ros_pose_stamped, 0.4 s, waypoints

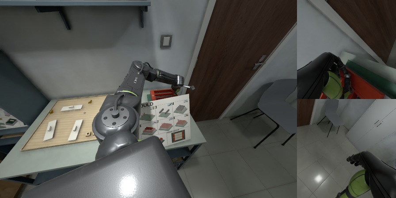R 331 -379 1210, 0 0 -100, 100 1 0, 96, tips 15 -12 123, 21 106 124, 4 106 125, -13 107 122, -28 104 102. L 533 580 882, -6 11 -99, -73 -68 -3, 3, tips 17 -33 107, 19 -58 108, 6 -44 65, -10 -42 57, -22 -41 52. Base. Head 66 43. Camera 56 76 1434, 30 67 -68, 91 -41 0
right_pose: {position: {x: 0.3314, y: -0.3788, z: 1.2100}, orientation: {x: 0.704, y: 0.710, z: 0.001, w: 0.001}}
right_gripper: {position: 0.0960}
right_thumb: {thumb_x: 0.0150, thumb_y: -0.0121, thumb_z: 0.1231}
right_index: {index_x: 0.0211, index_y: 0.1057, index_z: 0.1242}
right_middle: {middle_x: 0.0040, middle_y: 0.1063, middle_z: 0.1253}
right_ring: {ring_x: -0.0125, ring_y: 0.1067, ring_z: 0.1216}
right_little: {little_x: -0.0281, little_y: 0.1044, little_z: 0.1022}
left_pose: {position: {x: 0.5329, y: 0.5801, z: 0.8824}, orientation: {x: -0.915, y: 0.398, z: 0.051, w: 0.041}}
left_gripper: {position: 0.0028}
left_thumb: {thumb_x: 0.0173, thumb_y: -0.0333, thumb_z: 0.1066}
left_index: {index_x: 0.0187, index_y: -0.0579, index_z: 0.1084}
left_middle: {middle_x: 0.0063, middle_y: -0.0443, middle_z: 0.0646}
left_ring: {ring_x: -0.0103, ring_y: -0.0422, ring_z: 0.0575}
left_little: {little_x: -0.0218, little_y: -0.0411, little_z: 0.0517}
base: {forward: 0.0000, left: 0.0000, turn_left: 0.000}
head: {pan: 1.150, tilt: 0.752}

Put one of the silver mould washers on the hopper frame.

right_pose: {position: {x: 0.3314, y: -0.3789, z: 1.2100}, orientation: {x: 0.704, y: 0.710, z: 0.001, w: 0.001}}
right_thumb: {thumb_x: 0.0149, thumb_y: -0.0120, thumb_z: 0.1231}
left_pose: {position: {x: 0.5329, y: 0.5805, z: 0.8783}, orientation: {x: -0.915, y: 0.398, z: 0.051, w: 0.039}}
left_gripper: {position: 0.0000}
left_thumb: {thumb_x: 0.0176, thumb_y: -0.0362, thumb_z: 0.1045}
left_index: {index_x: 0.0187, index_y: -0.0534, index_z: 0.1061}
left_middle: {middle_x: 0.0063, middle_y: -0.0444, middle_z: 0.0646}
left_ring: {ring_x: -0.0104, ring_y: -0.0424, ring_z: 0.0575}
left_little: {little_x: -0.0211, little_y: -0.0403, little_z: 0.0523}
